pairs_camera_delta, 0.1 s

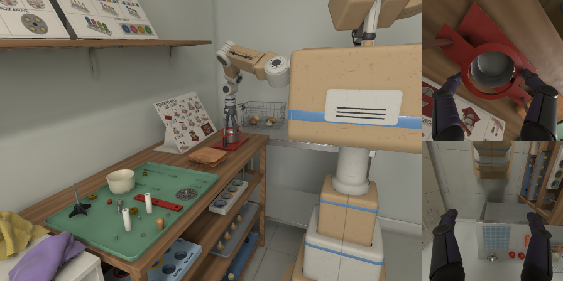R 616 -217 1112, 5 94 32, -88 -11 46, 126, tips 0 -74 146, 0 74 147. L 111 -56 1488, 5 94 33, 29 30 -91, 103, tips 0 62 146, 0 -58 147. Base. Camera 518, -5 -94 -33

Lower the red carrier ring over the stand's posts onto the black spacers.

R: position x=+0 y=+0 z=+0 rotation rx=+0.0 ry=+0.0 rz=+0.0 index index_x=+0 index_y=+0 index_z=+0 | L: position x=+0 y=+0 z=+0 grip=+9 thumb thumb_x=+0 thumb_y=+5 thumb_z=+0 index index_x=+0 index_y=-6 index_z=+0 | base forward=+0 left=+0 turn_left=+0.0
